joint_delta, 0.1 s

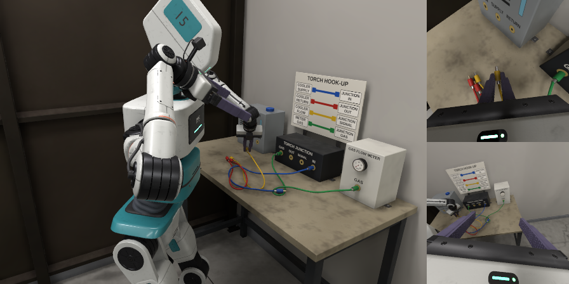R joints 98 61 -19 139 -67 89 66, 292 -131 1285, 62 61 -50, 55 -79 -29, 128. L joints 11 107 -36 124 67 -81 -46, 272 569 895, -8 50 -86, 99 16 0, 16. Torso joints 357. Base. Camera 411 -998 1470, -19 93 -33, 98 21 1

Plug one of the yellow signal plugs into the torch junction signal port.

L484439586514469435434484 B500500500
